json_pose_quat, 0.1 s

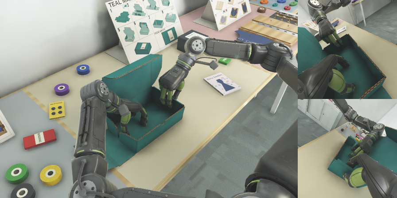R 495 -70 44, -1 13 -99, -4 99 13, 3, tips 17 41 122, 25 58 124, 6 58 124, -10 43 56, -22 42 51. L 503 97 18, -15 -3 -99, -5 100 -2, 56, tips 15 -11 125, 24 -83 125, 7 -83 125, -10 -40 66, -21 -39 59. Base. Camera 26 482 669, 56 -52 -65, -67 -74 2
{"right": {"position": [0.495, -0.070, 0.044], "rotation": [0.005, 0.019, -0.998, -0.066], "gripper": 0.003, "thumb": [0.017, 0.041, 0.122], "index": [0.025, 0.058, 0.124], "middle": [0.006, 0.058, 0.124], "ring": [-0.010, 0.043, 0.056], "little": [-0.022, 0.042, 0.051]}, "left": {"position": [0.503, 0.097, 0.018], "rotation": [0.078, 0.022, -0.997, 0.011], "gripper": 0.056, "thumb": [0.015, -0.011, 0.125], "index": [0.024, -0.083, 0.125], "middle": [0.007, -0.083, 0.125], "ring": [-0.010, -0.040, 0.066], "little": [-0.021, -0.039, 0.059]}, "base": [0.000, 0.000, 0.000]}

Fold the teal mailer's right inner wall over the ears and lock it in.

{"right": {"position": [0.495, -0.071, 0.046], "rotation": [0.005, 0.019, -0.996, -0.087], "gripper": 0.000, "thumb": [0.021, 0.074, 0.101], "index": [0.020, 0.041, 0.116], "middle": [0.005, 0.042, 0.115], "ring": [-0.010, 0.043, 0.055], "little": [-0.021, 0.042, 0.051]}, "left": {"position": [0.502, 0.098, -0.002], "rotation": [0.087, 0.023, -0.996, 0.001], "gripper": 0.071, "thumb": [0.012, -0.007, 0.125], "index": [0.023, -0.083, 0.125], "middle": [0.005, -0.102, 0.127], "ring": [-0.010, -0.040, 0.067]}, "base": [0.000, 0.000, -0.001]}
